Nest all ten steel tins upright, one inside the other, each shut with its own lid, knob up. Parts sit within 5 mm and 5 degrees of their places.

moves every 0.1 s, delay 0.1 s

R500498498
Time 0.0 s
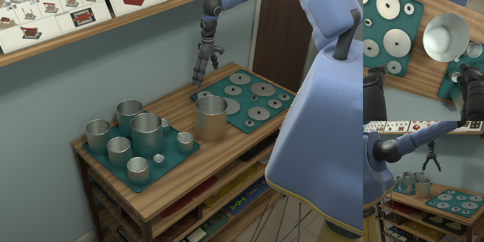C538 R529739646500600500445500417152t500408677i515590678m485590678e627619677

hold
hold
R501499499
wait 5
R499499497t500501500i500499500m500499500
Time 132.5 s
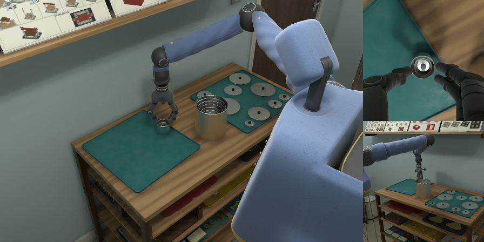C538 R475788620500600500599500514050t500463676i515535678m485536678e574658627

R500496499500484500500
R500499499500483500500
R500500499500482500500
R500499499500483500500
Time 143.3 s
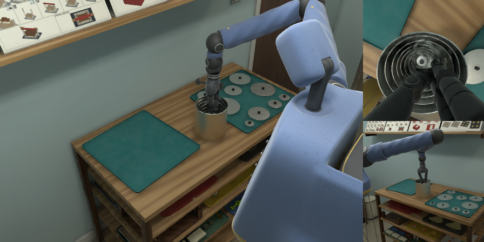C538 R535773621500600500532500595000t500518677i515526692m485525691e635647631

R500501498
R501500500t500528476i500493499m500490499
R503499502t500523480m500491499
R503498502t500523479i500494499e502498499
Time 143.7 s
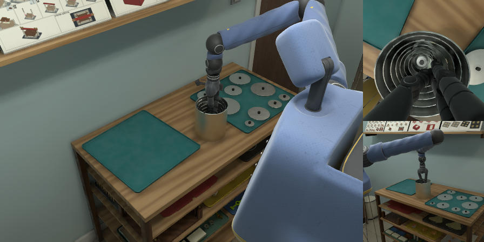C538 R535774621500600500532500595000t500519676i515527691m485526692e635648631

Rm500491499e501499500
Rt500524479m500492499
Rt500523479
Rt500525477
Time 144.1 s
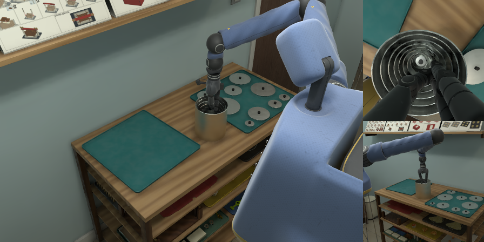C538 R536774622500600500532500595000t500518675i515526691m485525691e635647631

Rt500522479
R500498499t500523479i500496500
R501498500
Rt500524479
Rt500523480
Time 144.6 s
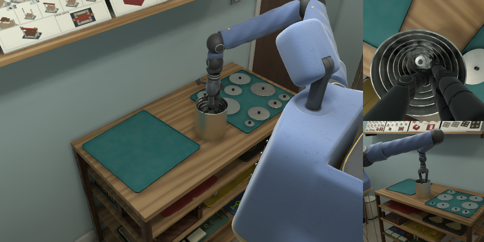C538 R536774622500600500532500595000t500517674i515524691m485524691e636647631

R500499498t500524480
Rt500523480
R500498498
R499497497
R499493497
R500488498500499499500
R499489497499504500500
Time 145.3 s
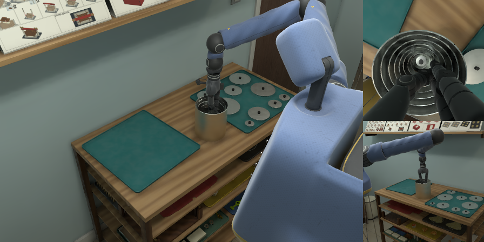C538 R536774622500600500532500595000t500517674i515525691m485524691e635647631

R497498496497512501500
R496508495494520502500
R495513494493527504500e512515501
R496514493493531505500t500524480
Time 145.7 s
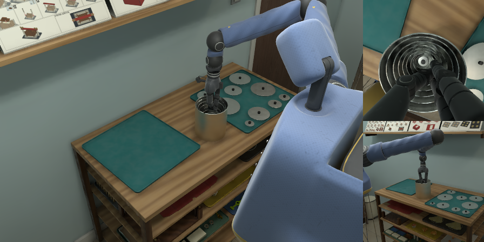C538 R535773620498600496547504588000t500517674i515525691m485524691e637649631

R496513493494531506500t500523480
R498514494495525505500t500524480
R499515496497514504500t500523480e515525501
R500512498499505502500t500524480e511522502
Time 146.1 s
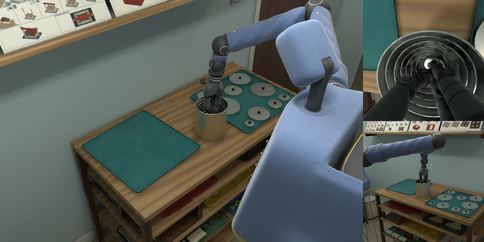C538 R533779618488599490578516561000t500518674i515525691m485524691e644656631

R501505500t500523480
R502499500t500524480
Rt500523480
Rt500524480
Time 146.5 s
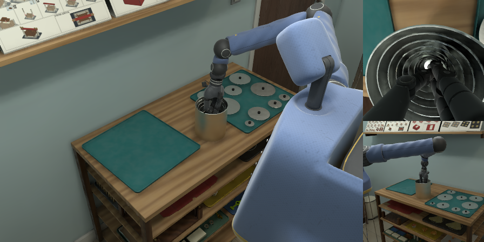C538 R533783618486598489580517557000t500518674i515525691m485524691e646661632

Rt500523481
Rt500524480
R500499499t500523481
R501499499t500524480
Rt500523481
Rt500524480
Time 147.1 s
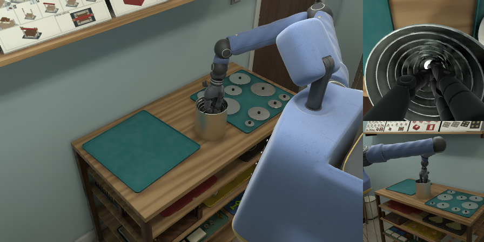C538 R534783619486598489580517557000t500518674i515525691m485524691e647661632

Rt500523481
Rt500524480
Rt500523481
R500498499t500524480
R499497498t500523481
R498493497t500524480
R499488498t500523481
R500483498t500524480
R501480498t500523481
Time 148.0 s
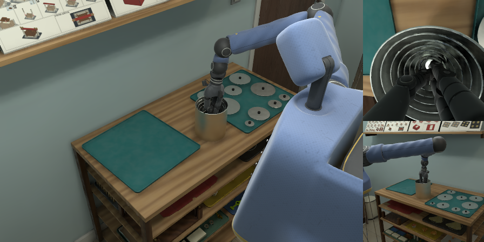C538 R533781618486598490580518557000t500518674i515525691m485524691e647661632

R500474498t500524480
R500466499t500523481
R500460499t500524480e506487496
R500459499t500523481e505485496
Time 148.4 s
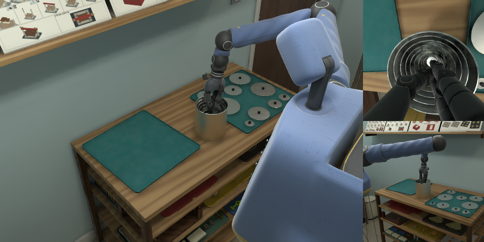C538 R533770618486598490580518557000t500518674i515525691m485524691e650658631

R500465498t500524480
R499474498t500523481
R500485498t500524480
Rt500523481
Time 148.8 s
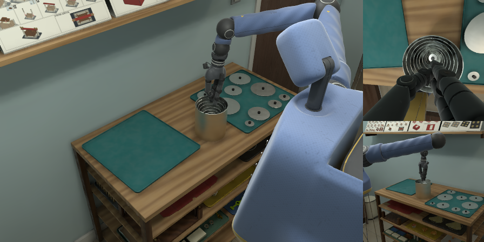C538 R533756618486598490580518557000t500518674i515525691m485525691e651653629

R500497499t500524480
Rt500523481
Rt500524480
Rt500517486i500501500m500498500
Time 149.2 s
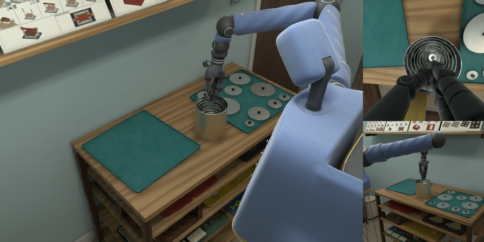C538 R533755618486598489580518557000t500518674i515525691m485525691e651652629

Rt500491501i500519500m500517500
Rt500453511i500542497m500543497
Rt500411507i500561489m500559490
Rt500402499i500554487m500555488
Ri500533489m500533490
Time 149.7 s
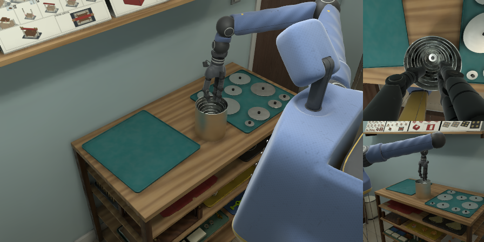C538 R533755618486598489580518557058t500476684i515557690m485556690e651652629

Rt500465490i500519492m500520492
Ri500513495m500515493
Rt500496498
Rt500499501
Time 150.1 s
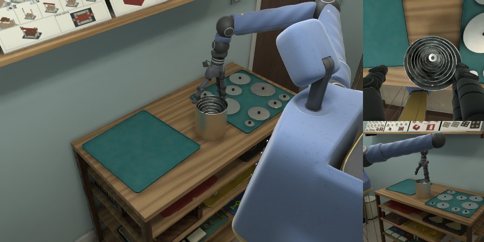C538 R533755618486598489580518557152t500409676i515584683m485584683e651652629

Rt500500501i500501499
Rt500501501m500506497
R500498498t500513501i500490500m500492499
R500496498t500514500i500488499m500488498
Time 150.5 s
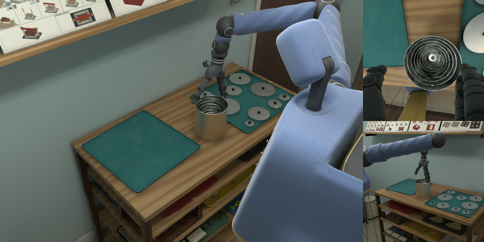C538 R533755618486598489580518557152t500406676i515592679m485591680e651652629

R500496498501501500500t500512500i500490498m500488498
Rt500509500i500493498m500495497
R501498498500500500500t500507500i500491499m500491499
Rt500506500i500489499m500489499
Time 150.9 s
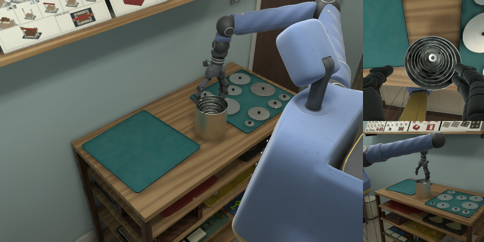C538 R533754618486599490581517557133t500422676i515578678m485578679e651652629

Rt500506500i500488500m500489500
Rt500506500i500488500m500488500
Rt500507500i500487500m500487500
Rt500507500i500488500m500488500
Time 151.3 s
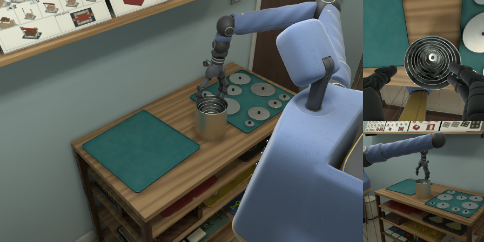C538 R533754618486598490580517557112t500430677i515564678m485565678e652652629

Rt500508500i500488500m500488500 B501499497
Rt500508500i500488500m500488500 B505492485
R500499499t500509500i500488500m500488500 B510482468
Rt500509500i500488500m500488500 B515473452
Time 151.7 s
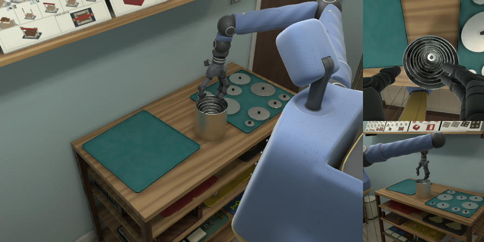C538 R536754620486599490581517556088t500439677i515549678m485550678e655652630

Rt500510500i500488500m500488500 B518468442
Rt500511500i500488500m500488500 B518467439
Rt500512500i500488500m500488500 B517469444
Rt500512500i500488500m500488500 B514476456
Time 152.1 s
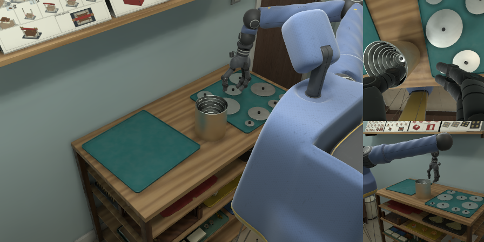C538 R564755640485598492588518544066t500449677i515537678m485537678e687652632

Rt500512500i500488500m500488500 B508485472
Rt500512500i500494500m500490500
Rt500512500i500495500m500495500
Rt500512500i500496500m500497500
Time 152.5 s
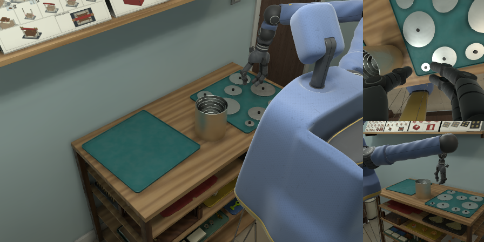C538 R588754651483598494592518534034t500465677i515522678m485522678e705652631

Rt500503500i500498500m500498500
Rt500510496i500490497m500490497
Rt500505500i500499500m500499500
Rt500510497i500494498m500494498
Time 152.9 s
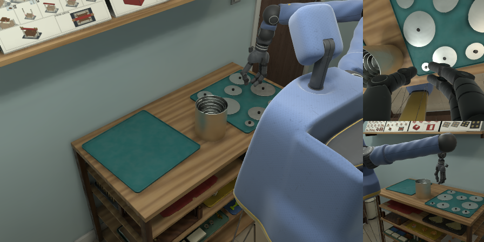C538 R588754651484598494592517534020t500475676i515518678m485517678e705652631

Rt500498502i500504501m500504501
Rt500499501i500503501
hold
R500500498t500500501
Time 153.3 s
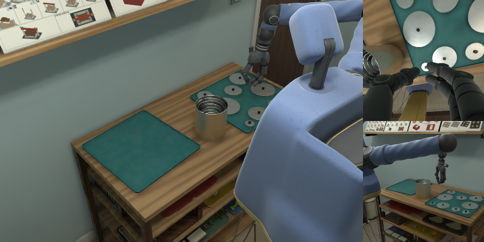C538 R588754651484598494592517534014t500480676i515517677m485516677e705652631

R501507494500500499500
R501517488500500498500
R500530481500500495500
R500539476500500493500
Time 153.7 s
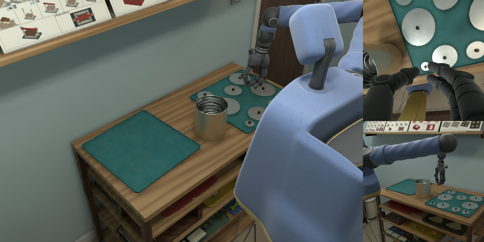C538 R588758649485599494593516534016t500480677i515518678m485518678e704653631

R500545472500500492500e473508514
R501546472500499492500e471507514
R502546473500499493500e473510513
R502543477500500494500
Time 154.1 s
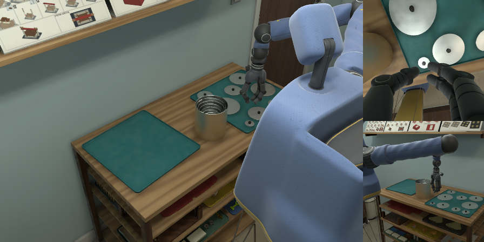C538 R588777638496600493594506535016t500480677i515518678m485518678e692656637

R501535484
R501525492
R501513496500500500500
hold
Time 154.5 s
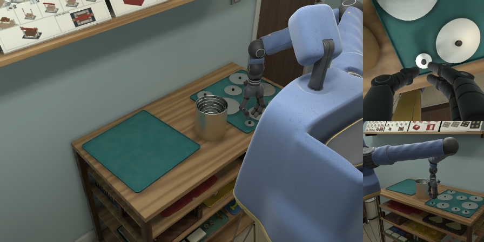C538 R589792632502600493594500535016t500480677i515518678m485518678e684661641

hold
hold
R501505498
R502511497
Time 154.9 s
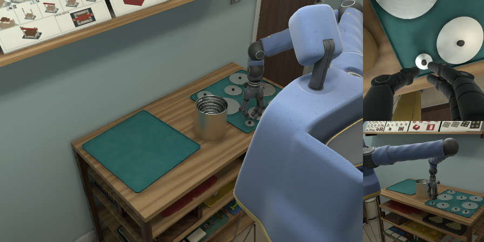C538 R589794632502600493594500535016t500480677i515518678m485518678e684662642

R502509498
R501502499501500500500
hold
hold
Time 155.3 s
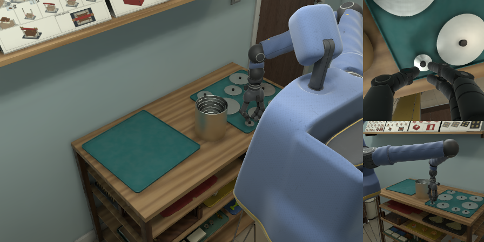C538 R590797631502600493594500535016t500480677i515518678m485518678e684664642

hold
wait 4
R500504499t500505500i500495500m500496500
R500509499
R500509498t500505500m500496500
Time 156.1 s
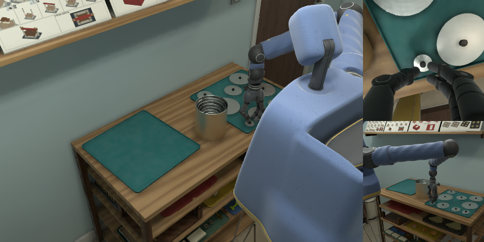C538 R590798631502600494594500535012t500482677i515516678m485517678e684664642

R500505499t500505500i500495500m500496500
R500501499t500505500i500495500m500496500e502506500
Rt500505500i500495500m500496500e503507499
Rt500505500i500495500m500496500
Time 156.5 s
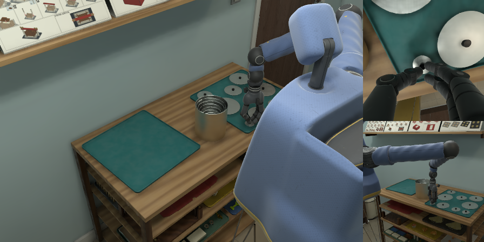C538 R590801631502600493594500535000t500488677i515510678m485512678e683666642

Rt500503500m500496500
Rt500502499i500499499m500499500
Rt500506497i500495498m500496498
Rt500507497m500496498
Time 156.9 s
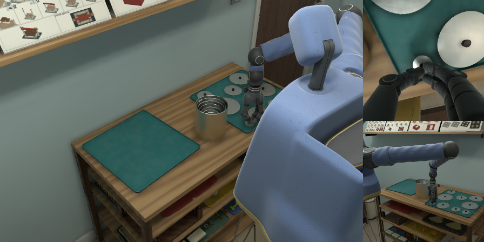C538 R590801631502600494594500535000t500491677i515508678m485509678e684667642

Rt500507497i500494498
R500498499t500505498i500495498m500499500
R500491499
R499482498
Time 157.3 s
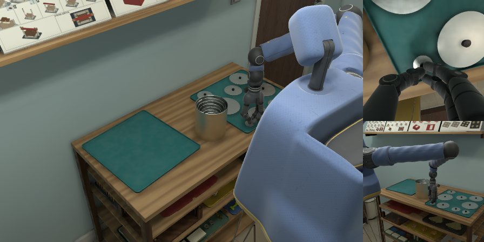C538 R590801631502600494594500535000t500492676i515509678m485507677e684667642

R498469498
R497458497e506481496
R493450497500499499500t500505498i500494498m500498499e502477497
R488448496t500507497i500493497m500497499e497476498
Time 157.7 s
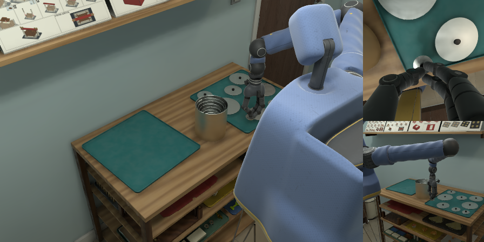C538 R589787631502600494594500535000t500492676i515509678m485507677e686662641

R483451494500497499500t500508497i500492497e491477499
R478452493500496500500t500509496i500491496m500496498e485476500
R472456491499495500500t500510496i500490496m500495498e477477502
R466460489499494499500t500511495e470474504
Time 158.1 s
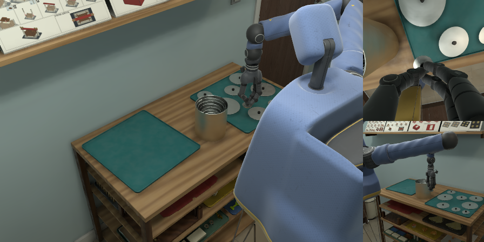C538 R582766629502600494592500539000t500493676i515509679m485506677e683651640

R461466487500492499500i500489495m500495498e459464502
R457471487500491500500t500508496i500490496m500496499e455463500
R454476486500490500500t500505498i500493497m500499500e453473501
R453481485500489500500t500504498e453483502
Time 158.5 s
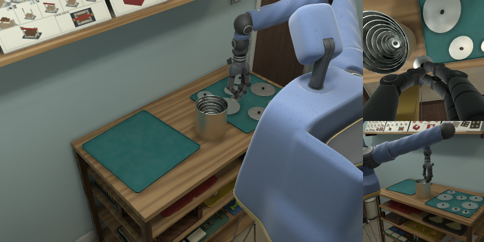C538 R565753625504600494587500549000t500493676i515509679m485506677e666636641

R452485485500490500500i500494497m500500499e451487501
R452489485499491500500e453491501
R457499486500492501500e457498501
R466509488500494501500e464504502
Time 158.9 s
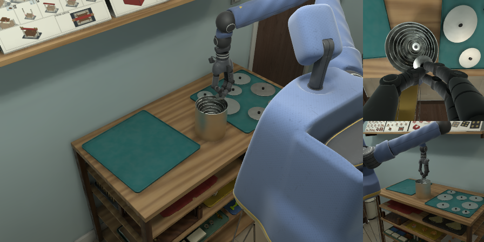C538 R545748620505600494579500561000t500493676i515509679m485507677e644629642

R481516493m500498500
R493517497t500506497i500493497m500497499
R499511498t500507497i500492497
Rt500504498i500494498m500499500
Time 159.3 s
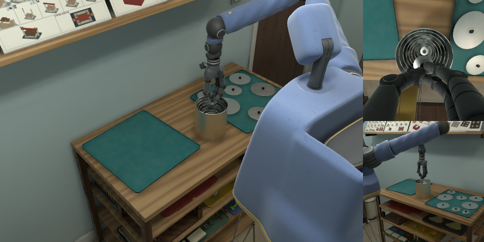C538 R537755618505600495577500564000t500493676i515509679m485506677e633632643

R500498498
hold
R500500499
R499505502
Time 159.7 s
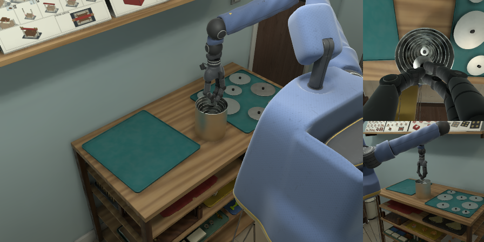C538 R537755617504600495577500564000t500493676i515509679m485507677e633632643

R499512504
R499520502
R500525499
R500527498
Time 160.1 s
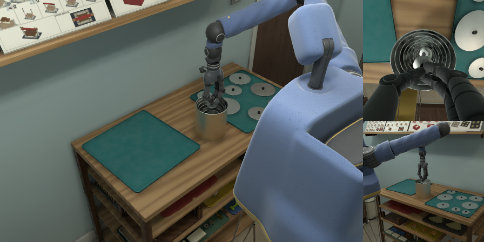C538 R537760619504600495577500564000t500493676i515509679m485507677e632636644

R499528498e494517504
R500529498
R500527499t500505498
R500524499t500504498
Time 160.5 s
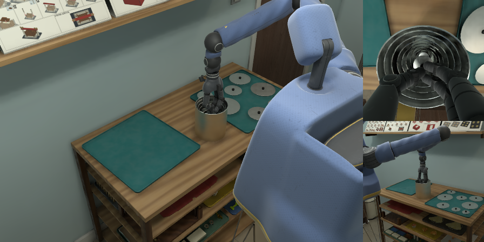C538 R537774619505600495577500564000t500493676i515509679m485507677e629643646

R500519499
R500513497
R499506497
R499502497
